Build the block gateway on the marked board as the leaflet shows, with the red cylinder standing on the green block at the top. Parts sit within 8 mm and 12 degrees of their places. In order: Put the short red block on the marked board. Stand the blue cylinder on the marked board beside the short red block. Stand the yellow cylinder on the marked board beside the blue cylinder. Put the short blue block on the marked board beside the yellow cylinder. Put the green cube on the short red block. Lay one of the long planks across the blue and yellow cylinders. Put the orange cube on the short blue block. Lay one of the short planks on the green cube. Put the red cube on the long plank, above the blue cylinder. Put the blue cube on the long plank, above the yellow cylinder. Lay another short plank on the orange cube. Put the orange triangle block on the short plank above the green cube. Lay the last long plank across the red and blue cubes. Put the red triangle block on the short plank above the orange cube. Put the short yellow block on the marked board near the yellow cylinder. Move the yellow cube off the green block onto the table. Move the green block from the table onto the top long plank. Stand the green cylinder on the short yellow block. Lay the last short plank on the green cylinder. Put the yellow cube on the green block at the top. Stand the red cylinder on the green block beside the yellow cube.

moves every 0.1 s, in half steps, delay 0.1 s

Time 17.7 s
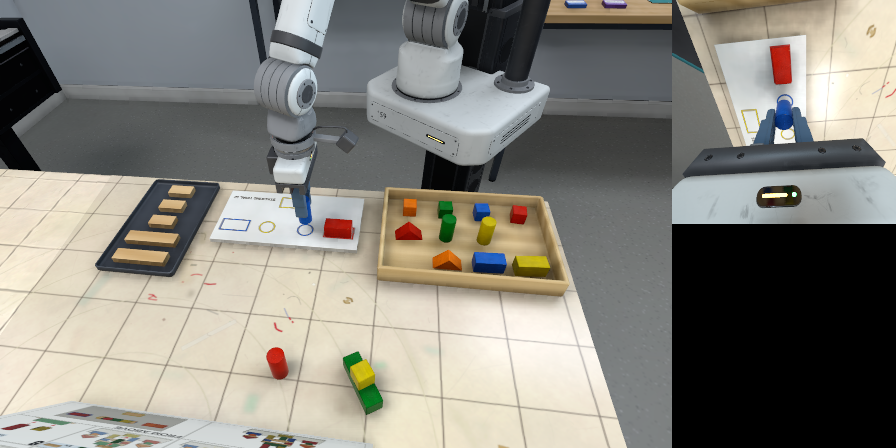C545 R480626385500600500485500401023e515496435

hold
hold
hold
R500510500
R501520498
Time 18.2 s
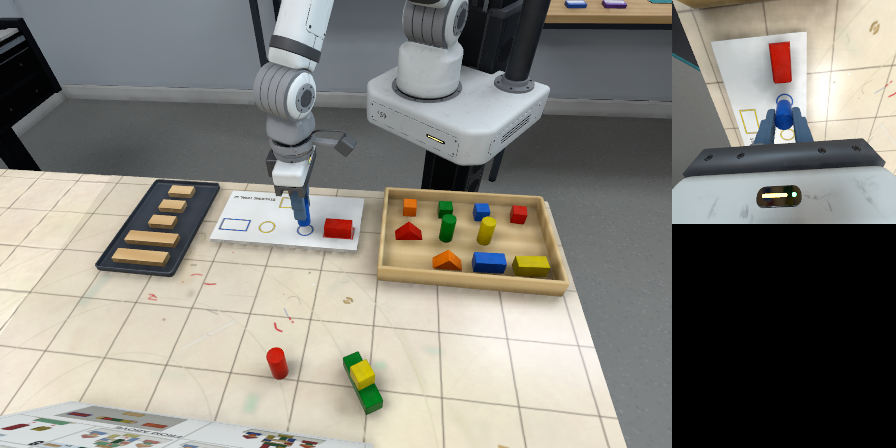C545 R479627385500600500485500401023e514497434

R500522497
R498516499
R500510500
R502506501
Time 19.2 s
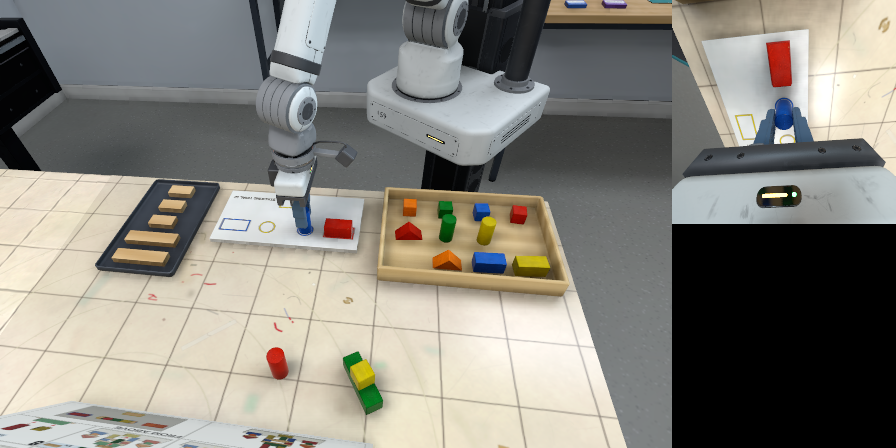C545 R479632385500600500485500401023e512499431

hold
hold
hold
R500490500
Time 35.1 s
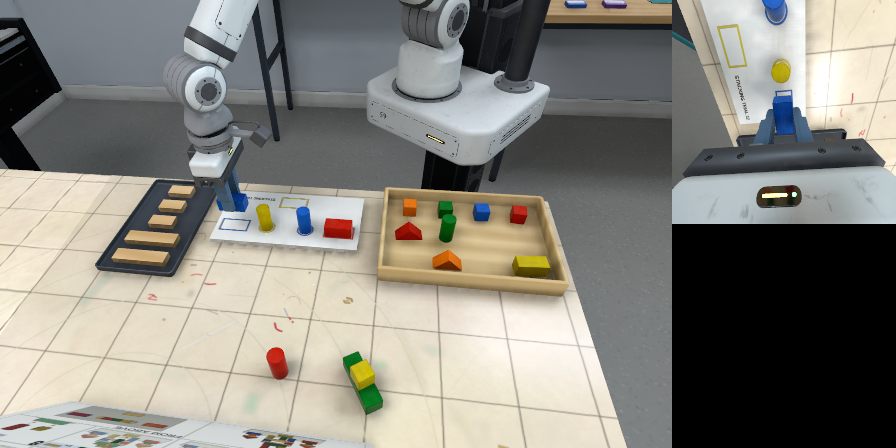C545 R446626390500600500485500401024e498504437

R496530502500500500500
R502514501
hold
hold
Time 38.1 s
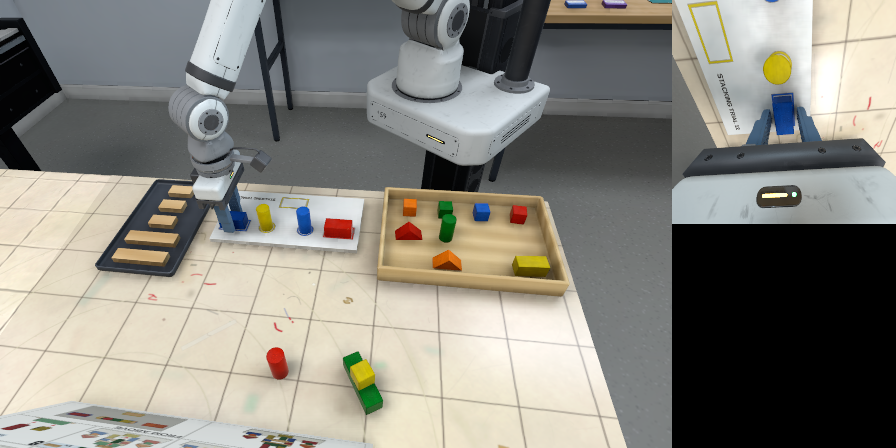C545 R445637390500600500485500401037e493511433

R507452500
R517438501
R540438500
R572448502
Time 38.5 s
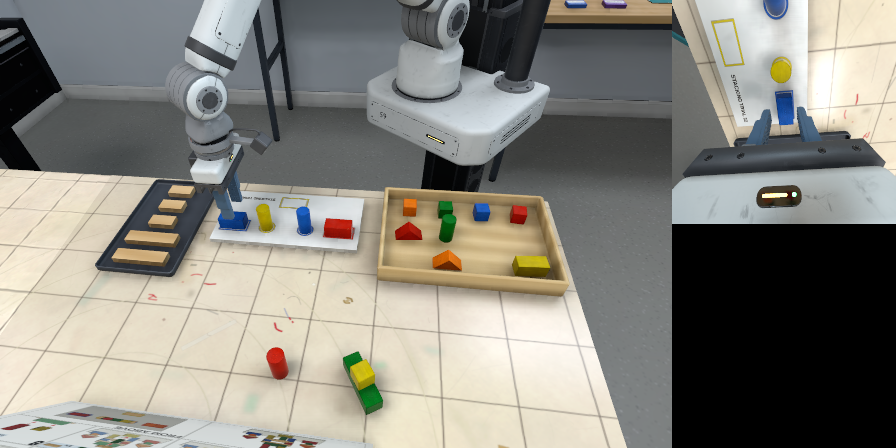C545 R446628390500600500485500401037e497505436

R598462504500498500500
R609474505
R611482506
R612488505501498498500
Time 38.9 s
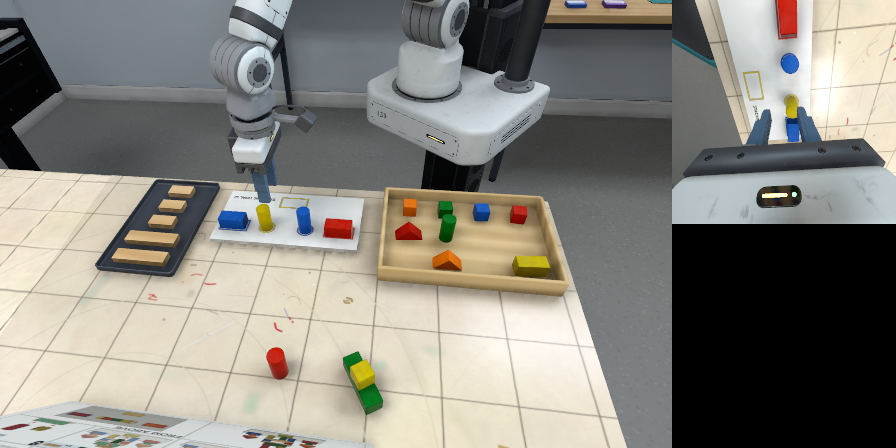C545 R467619391499600500486500401037e509495440

R610492504
R612496505
R613500503500498500500
R613502503
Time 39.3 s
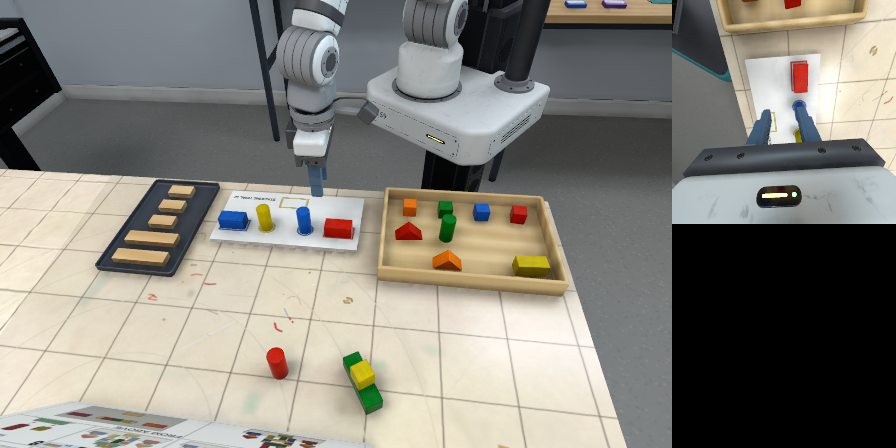C545 R491618392500600500487500401037e522489443

R610504504
R610506504500498497500
R612510505
R612512505
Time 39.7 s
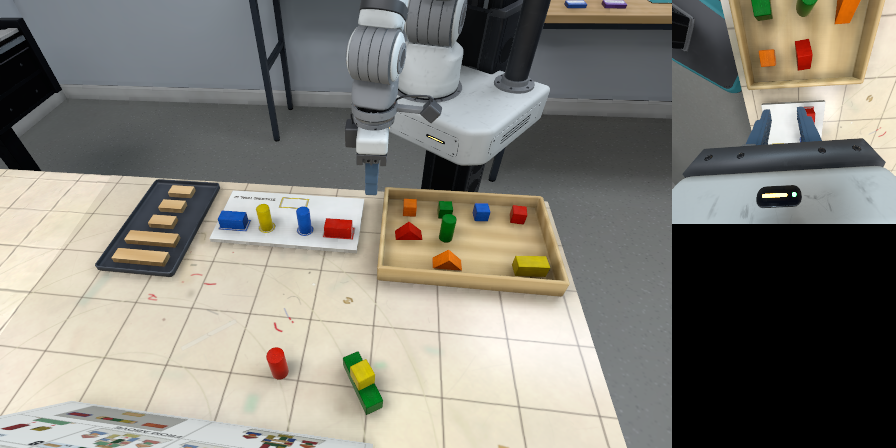C545 R514619392500600500489500401037e533486444

R608516504
R600518501498498499500
R590522501
R574526501
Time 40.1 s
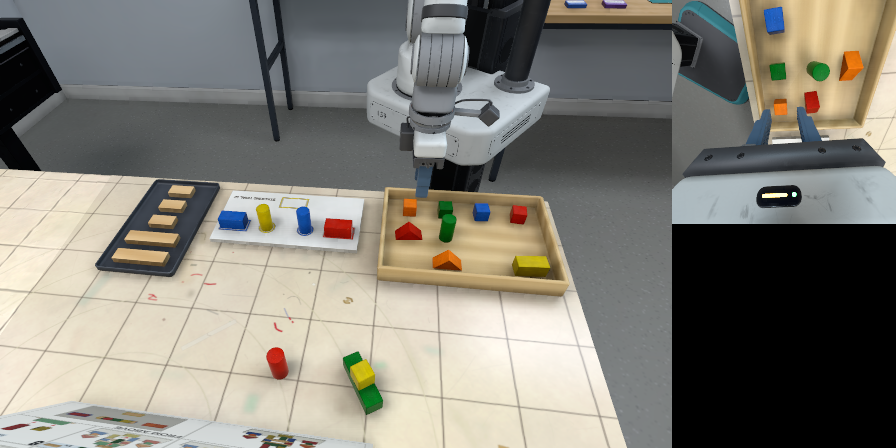C545 R536622393499600500489500401037e542485444

R556528500
R536528499
R520522500
hold
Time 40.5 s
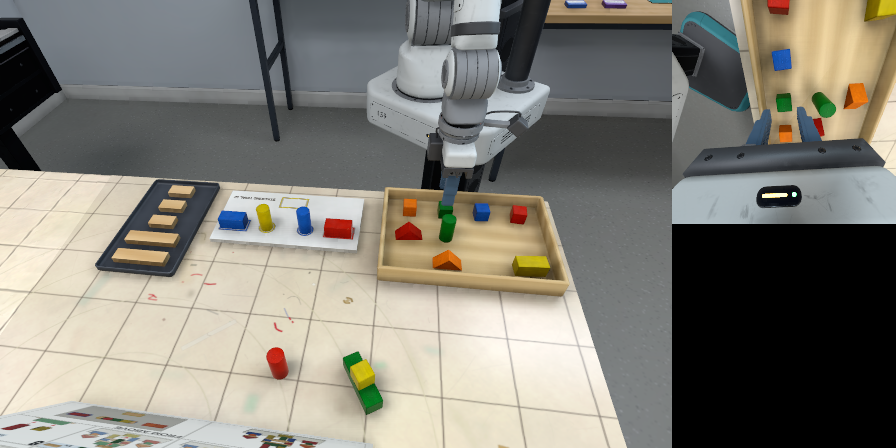C545 R546627393500600500489500401037e547487439

hold
hold
hold
R498516499
R497532498
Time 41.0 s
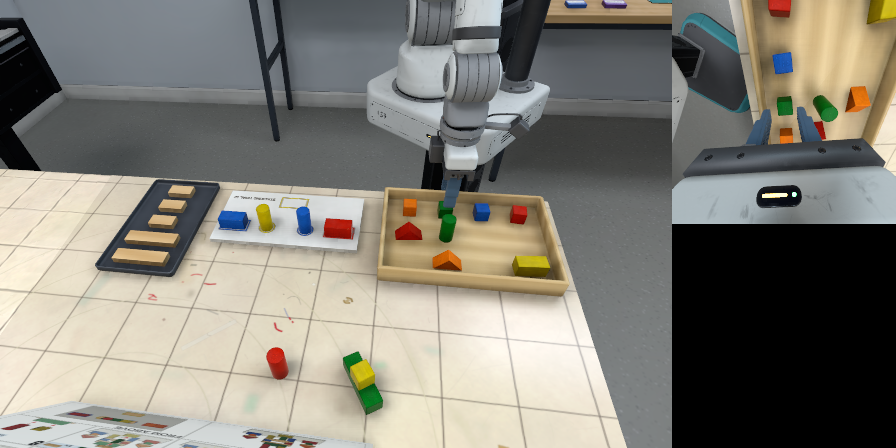C545 R547629394500600500489500401037e548487437

R500536497
R500530500
R500522500
R500516500
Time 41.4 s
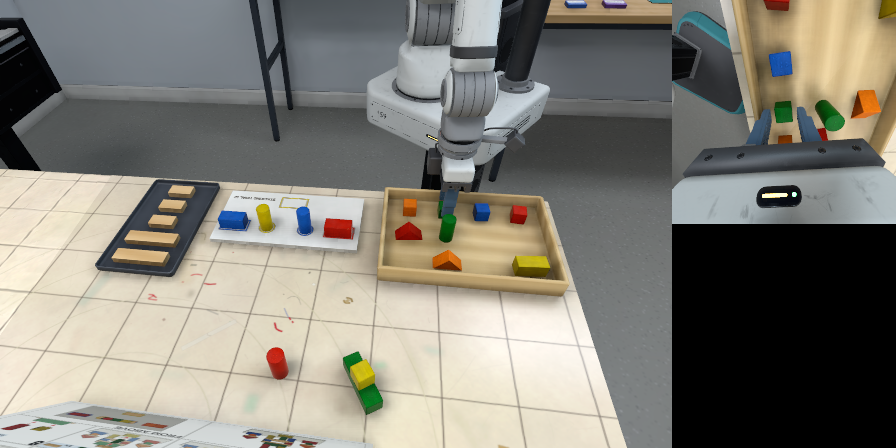C545 R547635393500600500489500401037e548491431

hold
hold
hold
R500500500500500500463
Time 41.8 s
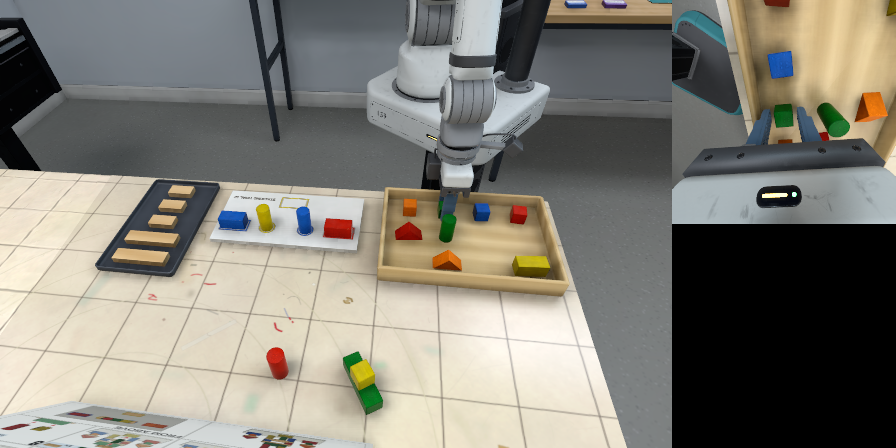C545 R547637393500600500489500401037e547492429

hold
hold
hold
hold
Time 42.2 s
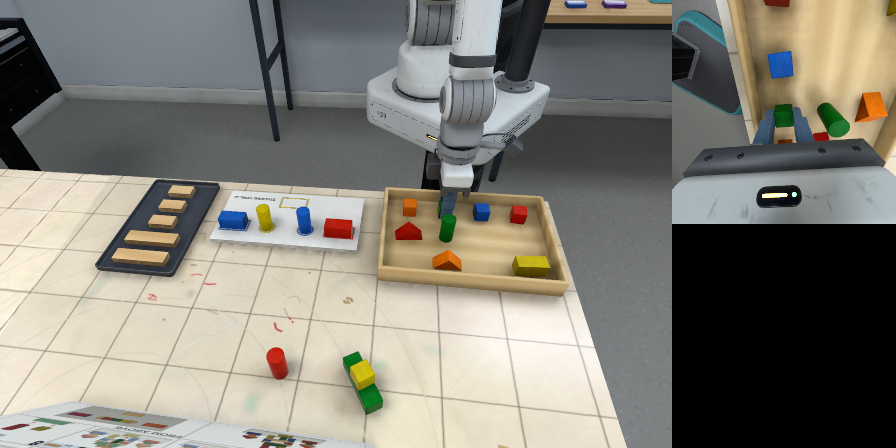C545 R547638393500600500489500401025e547492429

hold
R500490500
R500474500
R491458498
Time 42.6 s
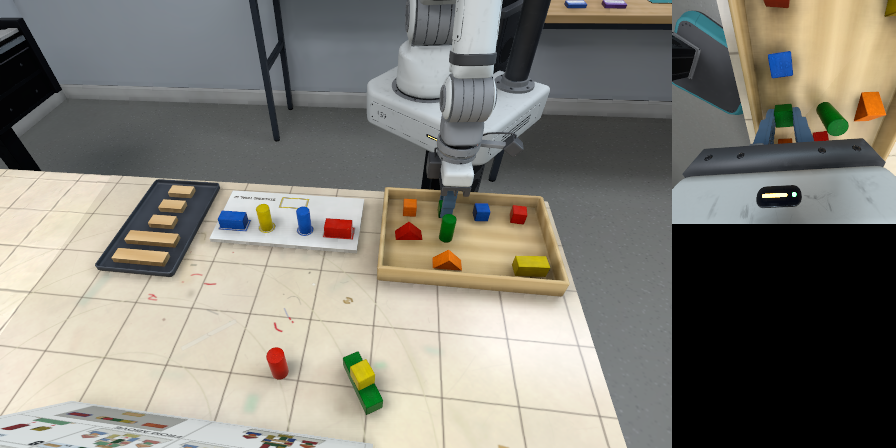C545 R547637393500600500489500401024e547492429

R475448496
R452448491
R430452487502502501500
R412460481
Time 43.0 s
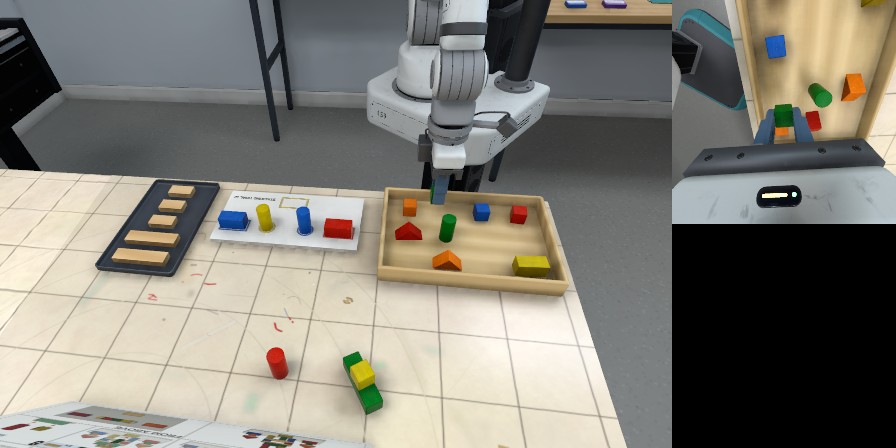C545 R540626392500600500489500401024e545487438

R403470479502502501500
R399478478500502500500
R397486480500504500500
R399492481
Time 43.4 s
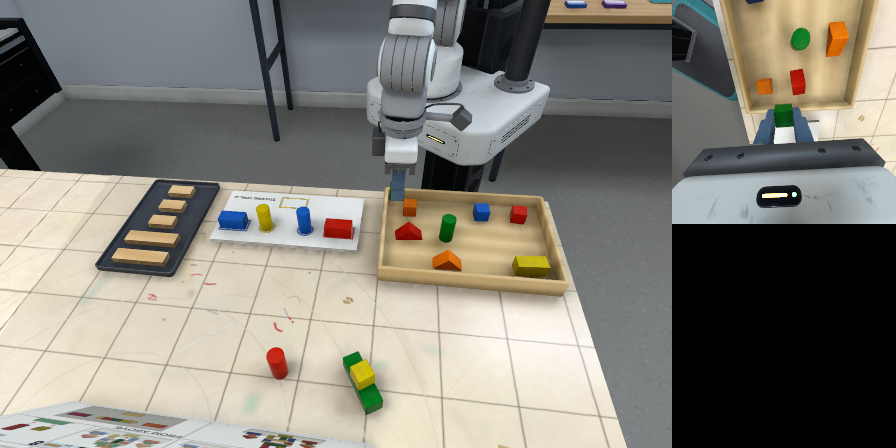C545 R520620387501600500488500401024e537486441

R406500481500502503500
R418510483500502503500
R432518486
R452524491
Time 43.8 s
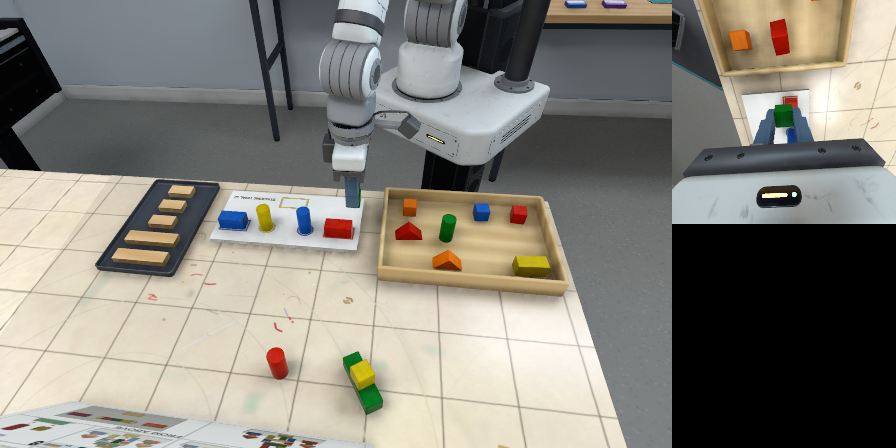C545 R501620384500600500486500401024e528489438

R472528494
R488522496
R494510498
hold
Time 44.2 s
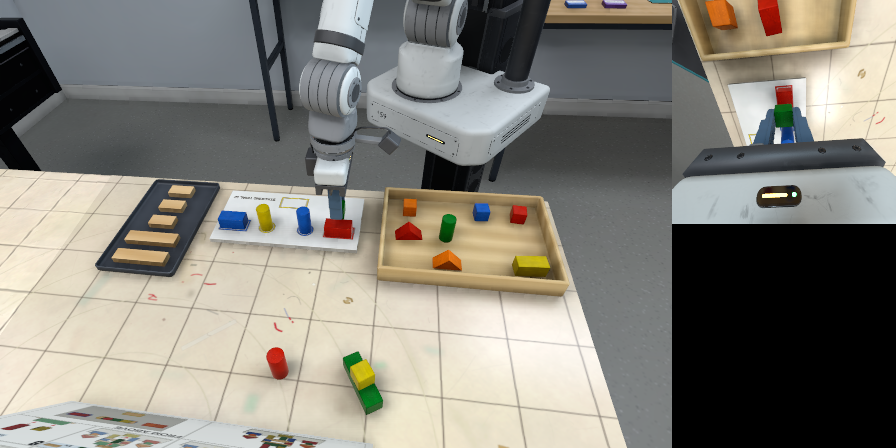C545 R495625382500600500486500401024e523493434

R500500500
hold
R503506500
R503516500
R501522498
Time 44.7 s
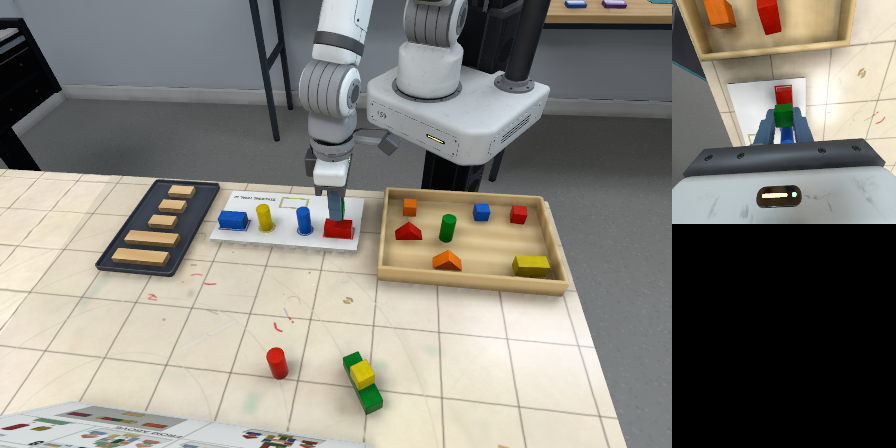C545 R495626382500600500486500401024e523494433

R500520500
R500514500
R500510500
R500504500
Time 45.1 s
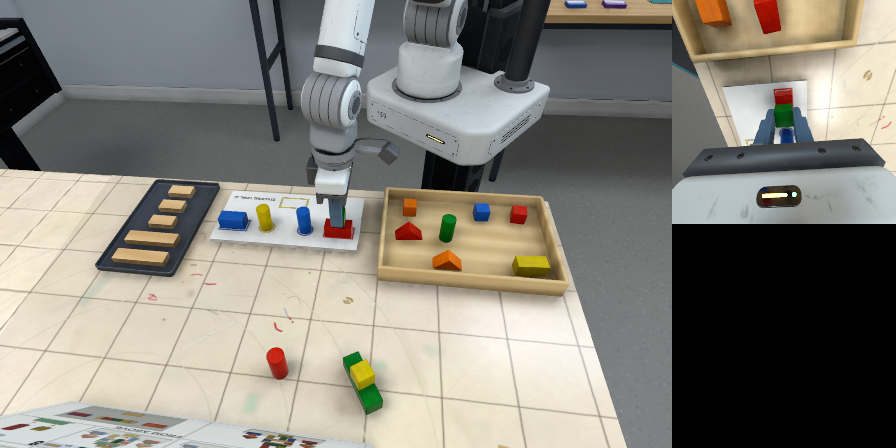C545 R496630382500600500486500401024e521496431

hold
hold
R500502500500502500512
hold
R500502500500500500500
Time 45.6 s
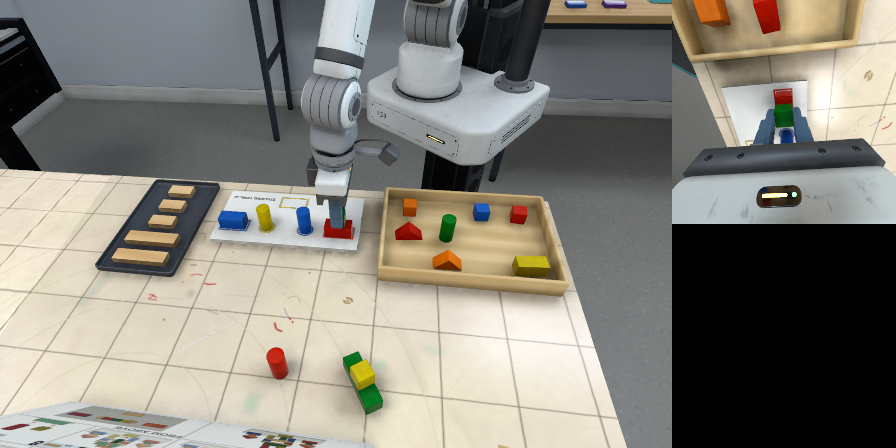C545 R496630382500600500485500401024e521496431

hold
hold
hold
R500490500
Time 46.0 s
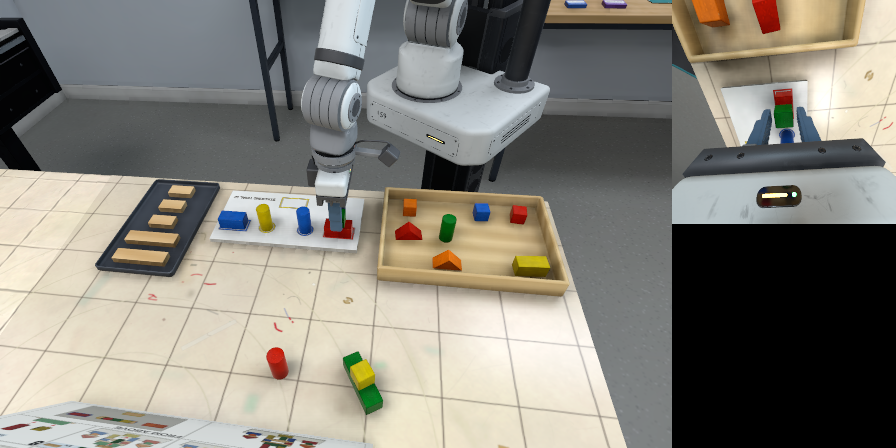C545 R496631382500600500485500401036e521496430

R500472500
R492454501
R479444501
R454450500
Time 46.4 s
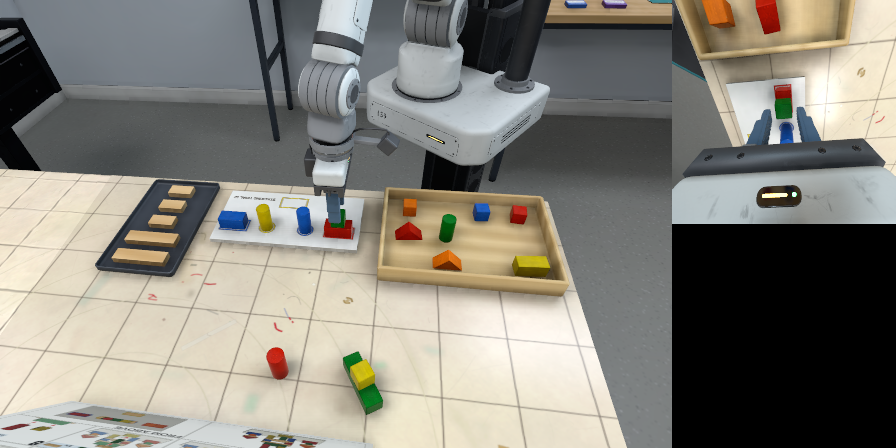C545 R494624382500600500485500401036e522494434

R424466500
R400482499
R392494500
R390500502
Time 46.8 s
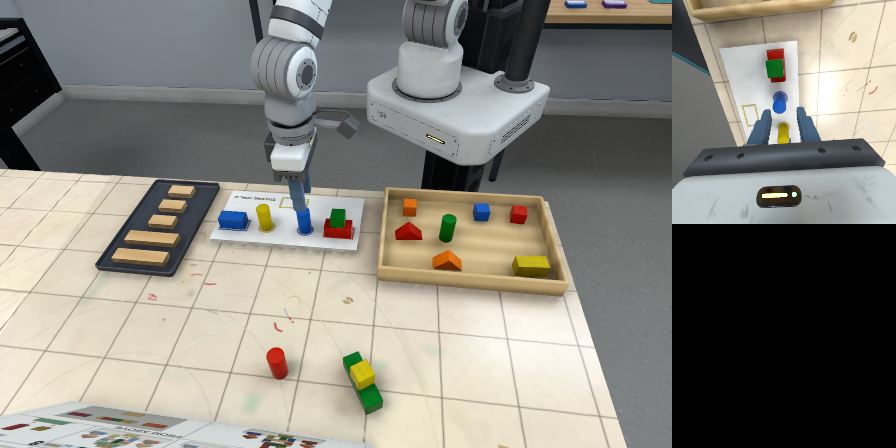C545 R478617382500600500485500401036e518493437

R389502501
R389506501
R390510499
R392512500
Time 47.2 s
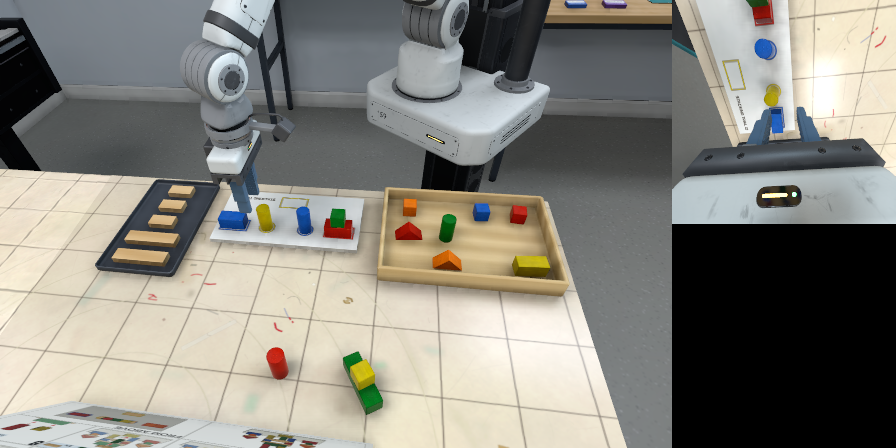C545 R455618382500600500485500401036e506500436

R392514500
R392518500
R392522500
R394526500
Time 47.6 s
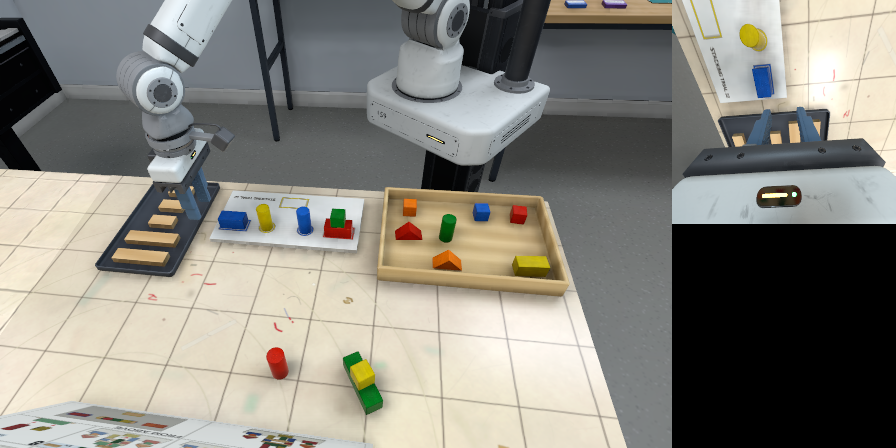C545 R432622382500600500485500401036e493510434

R402526501
R416528501
R432530501
R450532500
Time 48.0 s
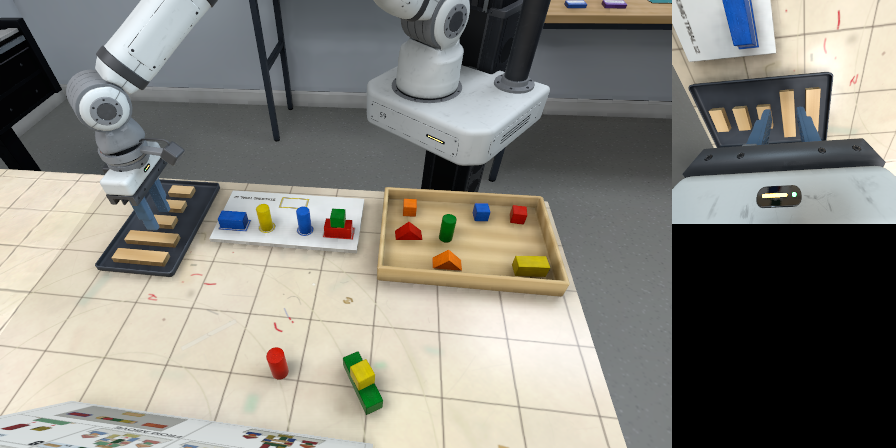C545 R412628383500600500485500401036e480524432

R467530500
R483522499
R493510500
R500502500500500500500
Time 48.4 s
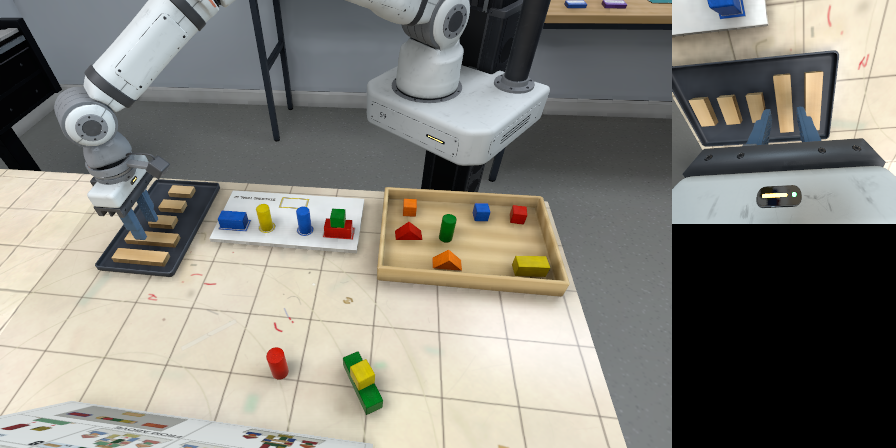C545 R406633382500600500485500401036e475533431

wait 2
R500500500
R500502500
R501512498
R501522498
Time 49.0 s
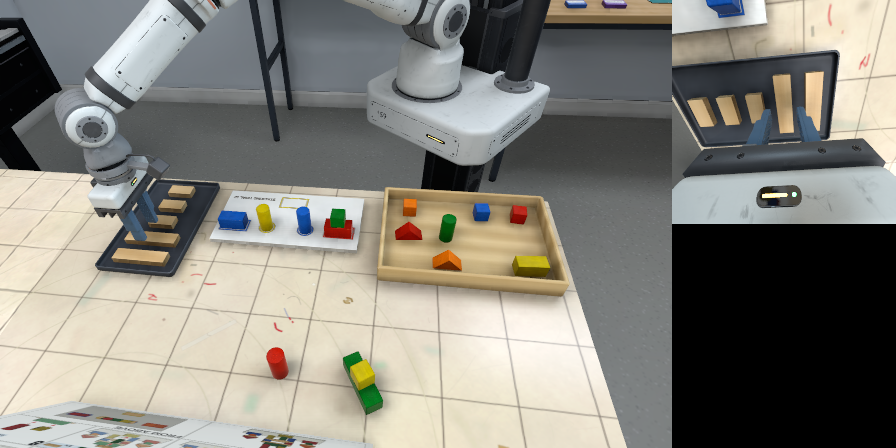C545 R406634382500600500485500401036e475534431

R501528498
R500524500
R502518501
R502512501
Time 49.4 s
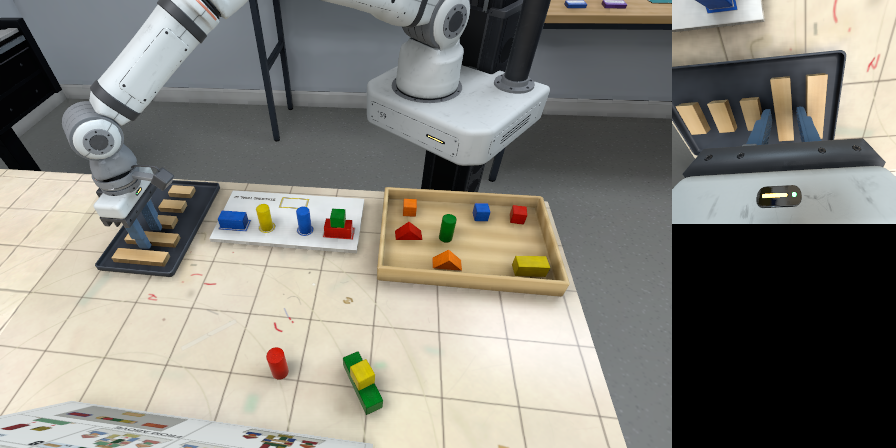C545 R406639382500600500485500401036e474536430

hold
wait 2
R500500500
R500500500500500500464
hold
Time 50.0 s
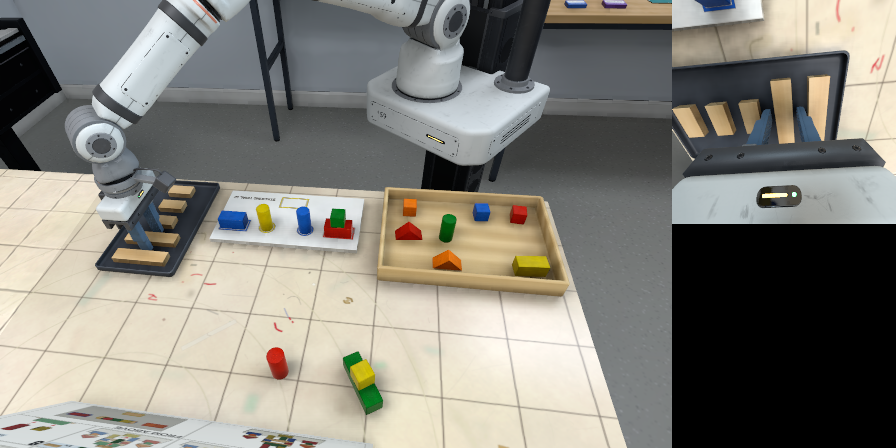C545 R406640382500600500485500401036e473537430

hold
hold
hold
hold
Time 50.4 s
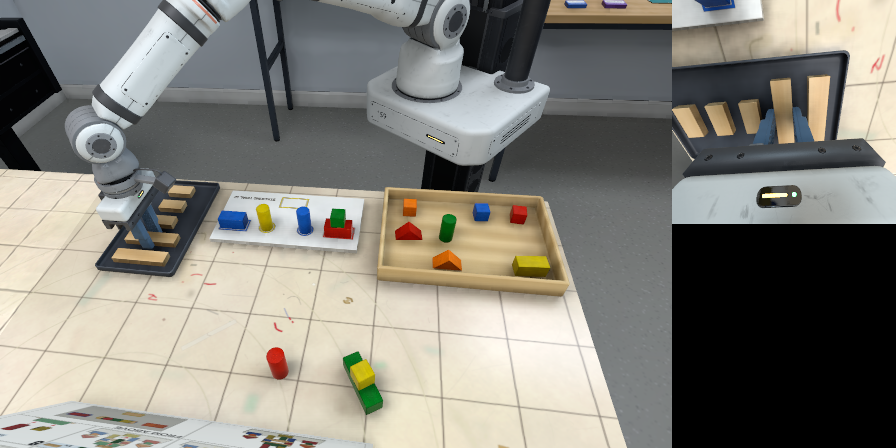C545 R406640382500600500485500401024e473537430

R500496500
R500482500
R503464500
R516448502
R533442503
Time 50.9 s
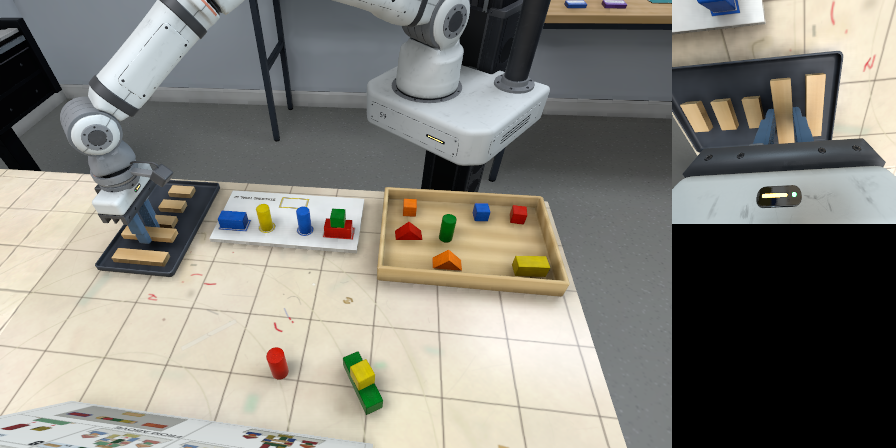C545 R407635382500600500485500401024e474535430

R558442504
R582448505
R595454507
R601460506
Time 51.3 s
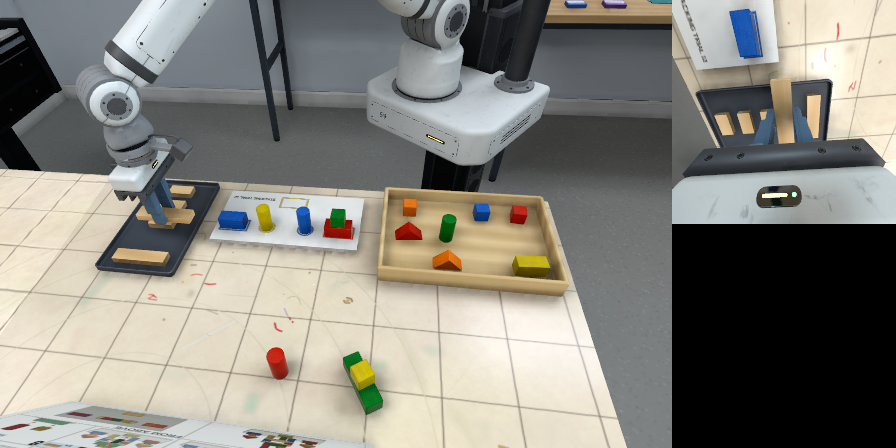C545 R420624383500600500485500401024e483521433

R602468508
R605474507
R605478507
R605482507
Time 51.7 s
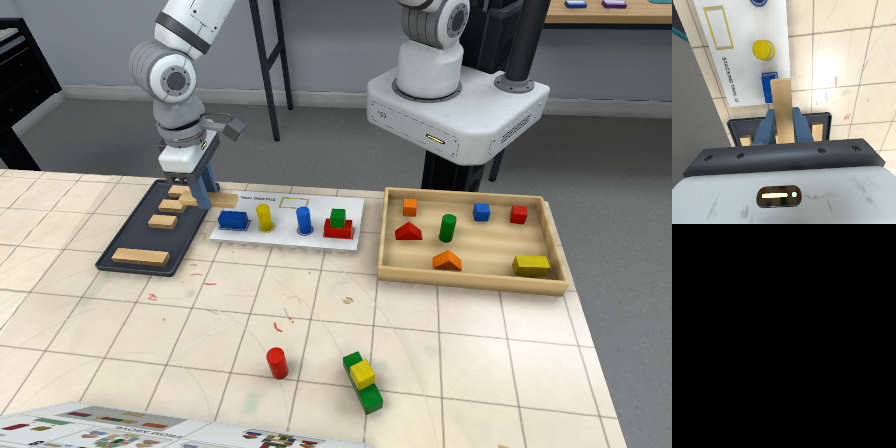C545 R442618384500600500485500401024e496506436

R601490506
R592496505
R578506504
R563512503
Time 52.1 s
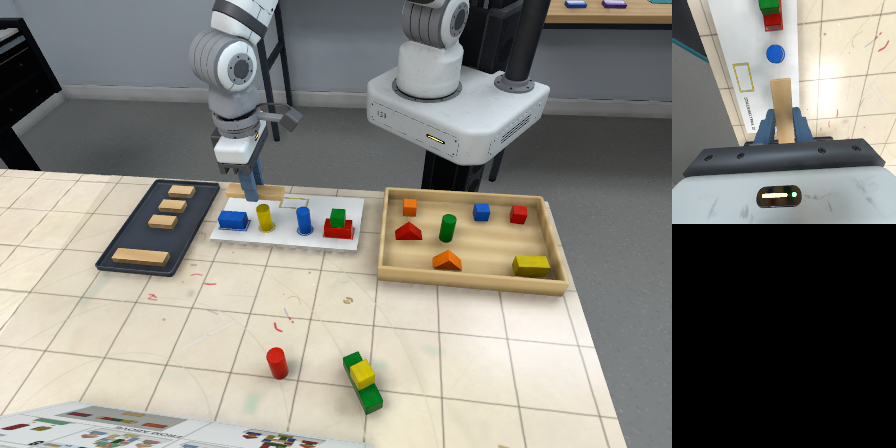C545 R460616386500600500485500401024e508497438

R543520503
R526524502
hold
R503506500
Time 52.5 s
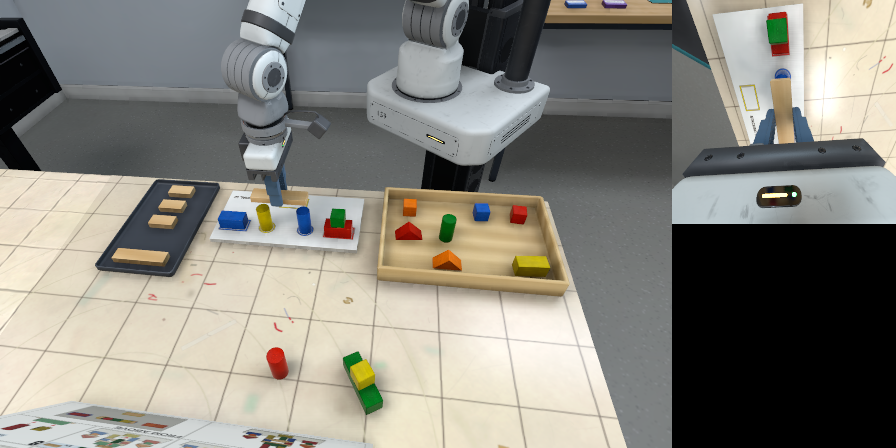C545 R470620386500600500485500401024e512495438

hold
hold
R500510500
R500520500
R500522500
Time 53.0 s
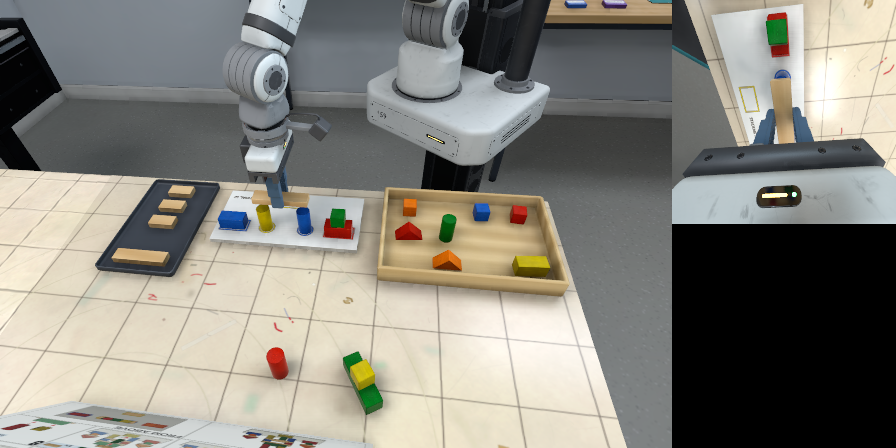C545 R470621386500600500485500401024e511496437

R500516500
R500510500
R500506500
hold
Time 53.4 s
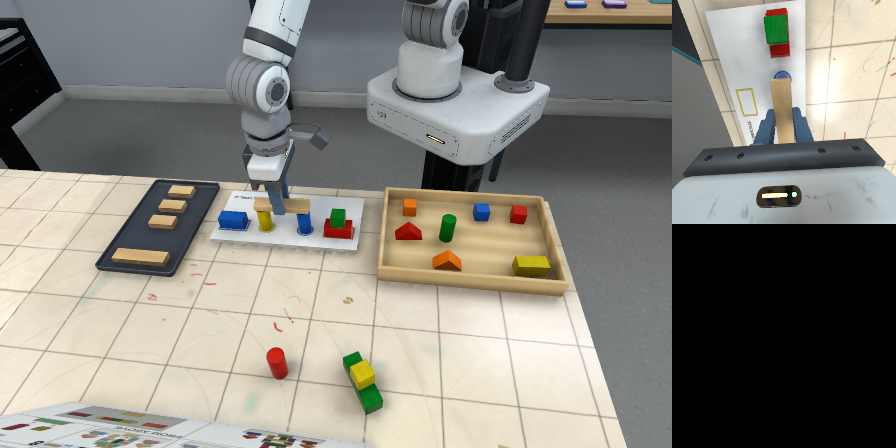C545 R470625386500600500485500401024e510498435

hold
R500500500
hold
R500500500500500500513
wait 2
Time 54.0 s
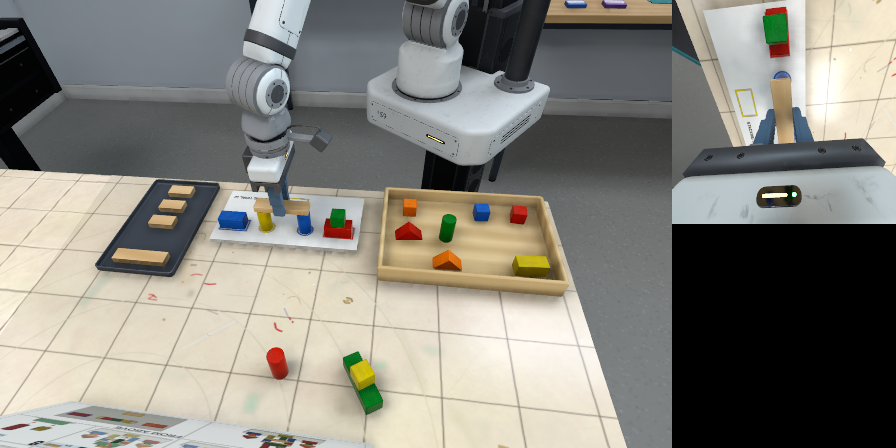C545 R470625386500600500485500401024e510498435

hold
R500496500
R500484500
R502468501
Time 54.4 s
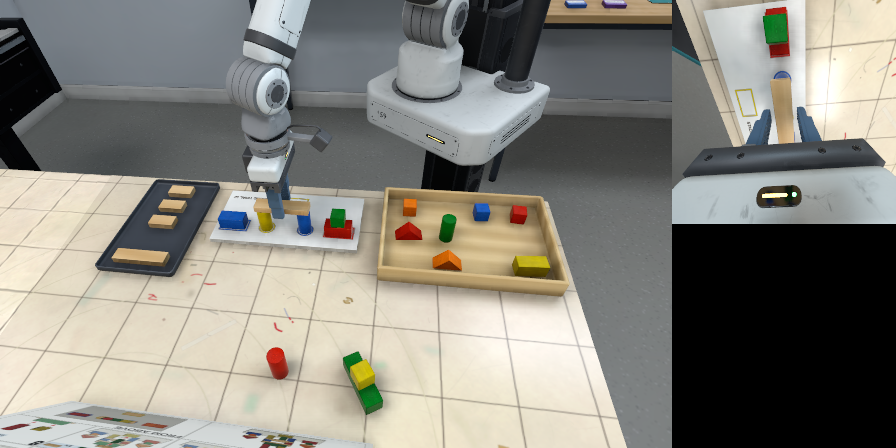C545 R470625386500600500485500401037e510498435

R515454504
R534452505
R563462510
R585478514500498500500
